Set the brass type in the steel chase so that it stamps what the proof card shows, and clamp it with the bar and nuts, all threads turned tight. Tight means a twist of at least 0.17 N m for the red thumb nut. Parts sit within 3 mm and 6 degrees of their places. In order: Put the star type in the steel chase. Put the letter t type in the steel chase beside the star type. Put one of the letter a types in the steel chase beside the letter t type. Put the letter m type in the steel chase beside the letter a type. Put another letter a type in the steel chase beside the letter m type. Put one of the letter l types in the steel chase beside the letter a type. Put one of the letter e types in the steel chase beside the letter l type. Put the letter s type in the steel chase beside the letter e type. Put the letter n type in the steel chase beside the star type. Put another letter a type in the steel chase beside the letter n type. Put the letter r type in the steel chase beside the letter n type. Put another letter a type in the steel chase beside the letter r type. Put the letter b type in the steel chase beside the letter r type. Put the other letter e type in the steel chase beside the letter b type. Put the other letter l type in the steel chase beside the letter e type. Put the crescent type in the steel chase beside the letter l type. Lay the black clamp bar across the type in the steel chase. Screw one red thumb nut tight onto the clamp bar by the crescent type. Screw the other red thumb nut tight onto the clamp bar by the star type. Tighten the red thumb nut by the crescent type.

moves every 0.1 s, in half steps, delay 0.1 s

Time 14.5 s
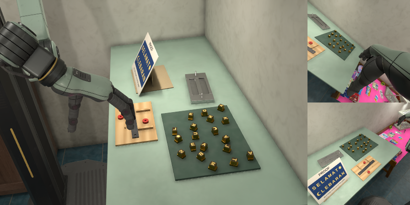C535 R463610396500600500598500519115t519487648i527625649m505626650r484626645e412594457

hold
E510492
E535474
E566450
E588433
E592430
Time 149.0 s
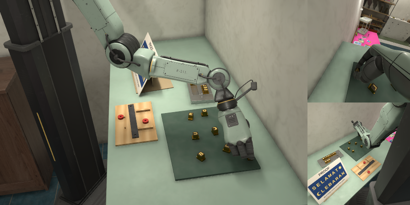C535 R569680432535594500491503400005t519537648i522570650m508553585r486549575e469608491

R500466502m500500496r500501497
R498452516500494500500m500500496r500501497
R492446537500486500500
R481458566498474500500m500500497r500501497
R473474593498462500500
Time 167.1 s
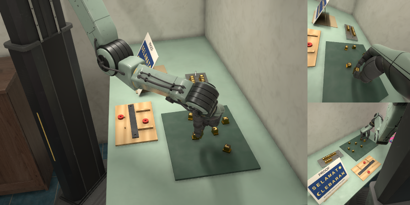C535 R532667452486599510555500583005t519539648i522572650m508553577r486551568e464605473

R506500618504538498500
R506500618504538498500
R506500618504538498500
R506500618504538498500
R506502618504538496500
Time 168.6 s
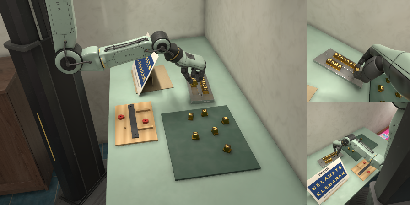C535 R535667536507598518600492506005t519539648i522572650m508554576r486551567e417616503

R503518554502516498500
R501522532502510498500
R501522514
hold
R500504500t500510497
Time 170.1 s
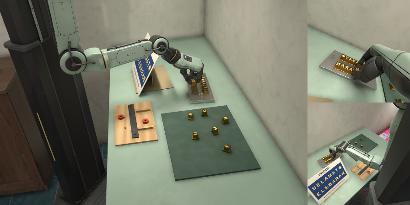C535 R536675546510598518599490495005t520539648i522572650m508554576r486551567e419617502

R500510500
R498508500500500502500
R496506500501500506500
R500508502499502510500
R504508502499500512500
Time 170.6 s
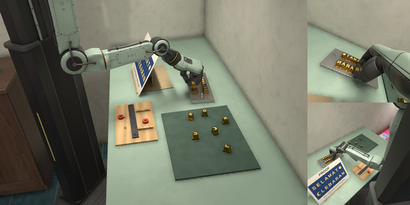C535 R535677546507598518600493495005t520540648i522573650m508554576r486551567e420617502

R504510504499500512500
R504506504501500508500
R502502502500500504500
hold
hold
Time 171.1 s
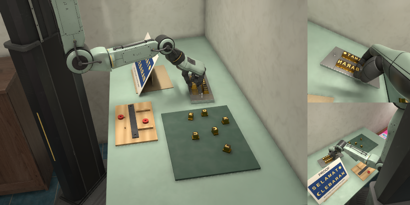C535 R536679546500598518600501495005t520540648i522573650m508554576r486551567e425617504

Rt501504499i501495498
Rt501500500i500499500
Rt500499500i500501500
hold
Rt500499500i500501500
Ri500501500
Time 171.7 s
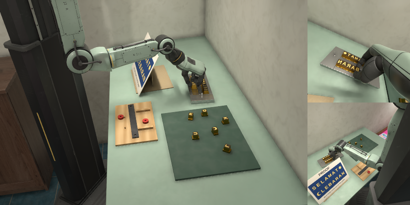C535 R536679546500598518600501495007t520538648i522574650m508554576r486551567e425617504

Rt500496500i499504500
hold
Rm500500502r500499502
Rm500501505r500498506
R500492500i500501500m500499508r500499506
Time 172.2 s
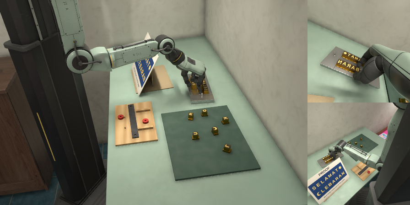C535 R536679546500598518600501495013t519534648i521578650m508554576r486551568e425617504

R500478500t500499500m500496507r500499507
R497464494500506500500m500499507r500499506
R494452484500516500500m500500506r500499505
R491454469500530500500r500499503
R487466451500548500500
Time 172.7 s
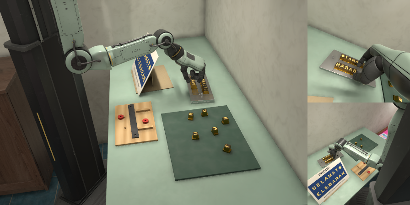C535 R535672545501598518599501489013t519533648i521580650m508552587r487549578e423617503

R482480442500560502500r500500501
R482490438500564502500
R483496435498566500500
R481500436498566500500
R482500438498564502500
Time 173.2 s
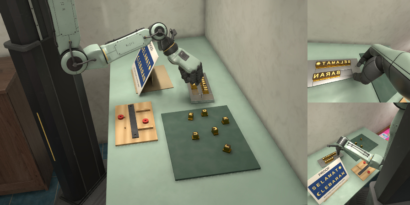C535 R532666529510598516579502439014t519533648i521579650m508552589r486548580e420617502

R481502436498566502500
R483502435498566502500
R484500437498566502500
R484500437498566502500
R484502439498562502500
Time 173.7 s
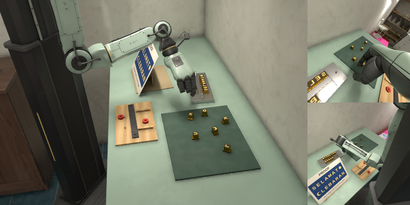C535 R527666511517598508528503404014t519533648i521579650m508552589r486548580e425617504

R486504443498558502500
R489506451498552502500
R490510459498544502500
R491516467498534502500
R494520477498524502500
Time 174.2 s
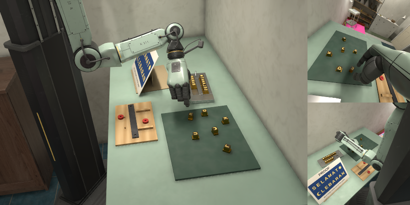C535 R524668496518598498477503403014t519533648i521579650m508552589r486548580e433617506

R497522488498512500500
R500518496500504500500
hold
hold
hold
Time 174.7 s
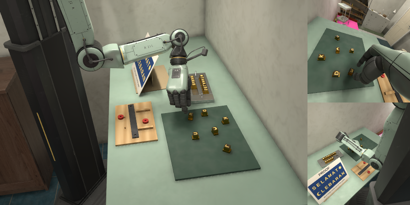C535 R523672493517598496466502406014t519533648i521579650m508552589r486548580e436617507

R510508495
R517518492
R518522494
R510524497
R504522500
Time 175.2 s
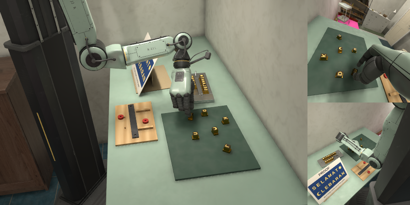C535 R526676491517598496466502406014t519533648i521579650m508552589r486548580e438617507

R500516500t500501501i500498500
R500510500t500504501i500494500
R500506500t500508500i500491500
Rt500506500i500494500
Rt500506500i501494500
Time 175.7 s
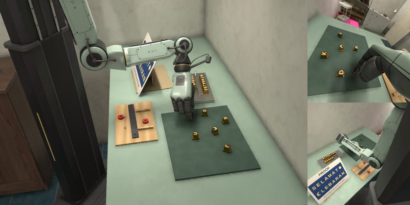C535 R526680491517598496466502406006t519538649i521574651m508552589r486548580e439617507

Rt501503499i501496499
R500502500t501507497i502492497m500500498r500500498
Rt501511496i502488496m500500496r500500496
hold
R500496500i501490497m500500496r500500496
R500484500m500500496r500500497
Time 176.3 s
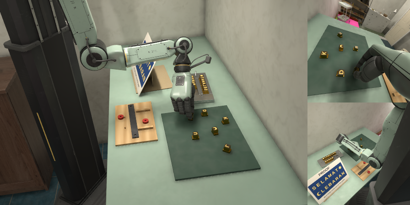C535 R526680491517598496466502406004t520539648i522572650m508552586r487549576e439617507

R500470500m500500496r500500497
R503454508498492500500m500500496r500501497
R504446518498482500500
R507456533498462500500m500500496r500501497
R509474547496446500500
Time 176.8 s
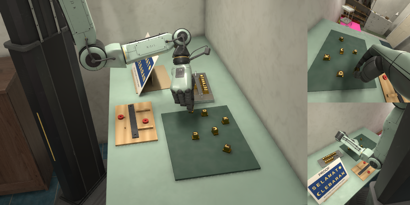C535 R527670493517598496473501404004t520539648i521572650m508553580r486549572e437617507

R512486557496438498500m500501497r500501497
R512494559498434498500
R512500559498434498500
R514500559498434498500m500501499r500501499
R514500561498432496500
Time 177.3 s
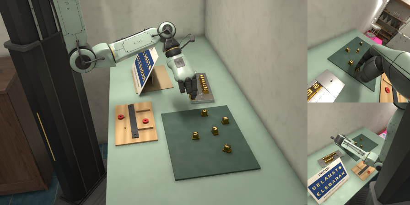C535 R530666509517598503530498405005t519539648i521572650m508554577r486551568e426617504

R512500561498432496500
R512500561500434496500
R514500559500434496500
R514500557500436496500
R514500555502438496500
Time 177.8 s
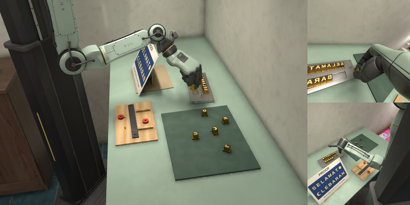C535 R533666526515598510581494441005t519539648i521572650m508555576r486551567e418617501

R511504549502444496500
R510508541502452496500
R510512535504462496500
R509518527504470496500
R504522516502482498500
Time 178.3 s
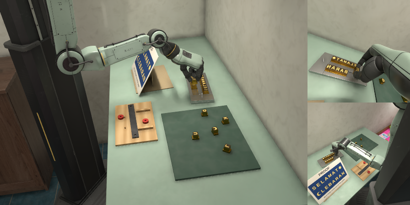C535 R535668539511598516599491486005t519539648i521572650m508555576r486551567e417617501

R501522506
R500514500502498500500
hold
hold
hold
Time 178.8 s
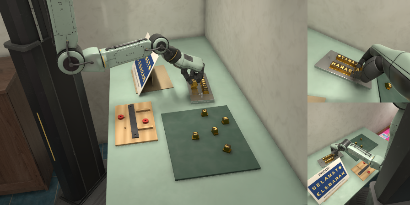C535 R536672541510598518599490495005t519539648i521572650m508555576r486551567e418617502

R500502502
R500506502
R500508500
R500508500
R500510500
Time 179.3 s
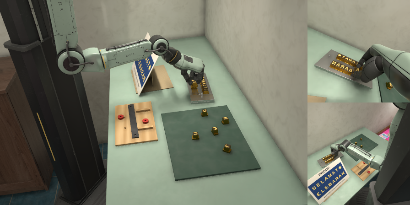C535 R536674541510598518599490495005t519539648i521572650m508555576r486551567e418617502

R500510502
R500510502
R500510500t502510498
R498508500500500502500
R498506500500500504500
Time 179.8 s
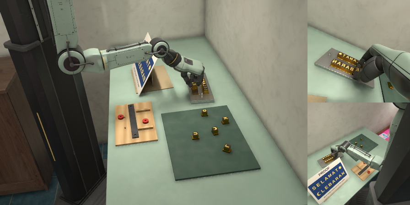C535 R536677542510598518599491495005t520539649i521572650m508555576r486551567e418617502

R500508500499500506500
R502508500499500510500
R504508502499500512500
R504506504499500510500
R502504504501500506500
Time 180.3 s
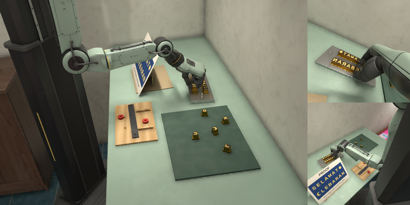C535 R536679542502598517600499495005t520539649i521572650m508555576r486551567e422617503

hold
R500500502500500502500
hold
hold
Rt501505499i501495499
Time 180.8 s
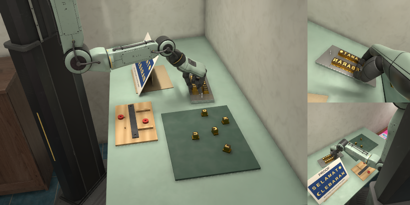C535 R536679542500598518600501495005t519539649i521572650m508555576r486551567e424617504

Rt501500500i501500500
Rt500499500i500501500
hold
Rt500499500i499501500
Rt500499500
Rt500495500i499505500m500500501r500500501
Ri499505500m500501504r500498506
Rm500498508r500499506
Rm500498509r500499506
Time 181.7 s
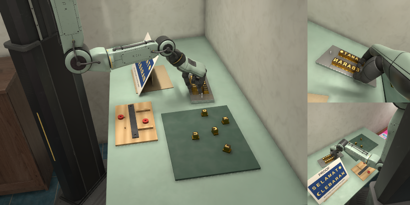C535 R536679542500598518600501495014t519534649i520578651m508555577r486551569e424617504

Rt500500499i500500499m499498507r500499506
Rm499500503r500499505
Rm500500503r500499504
Rm500500503
R500492500
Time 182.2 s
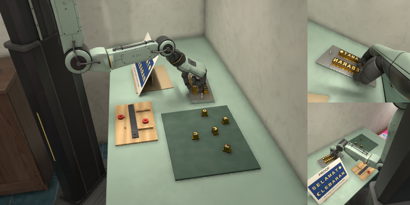C535 R536679542500598518600501495014t519533648i520579650m508552587r487549578e424617504

R500480500
R501464490500502500500
R503452474500504500500
R507454449500508500500
R510466419500512500500
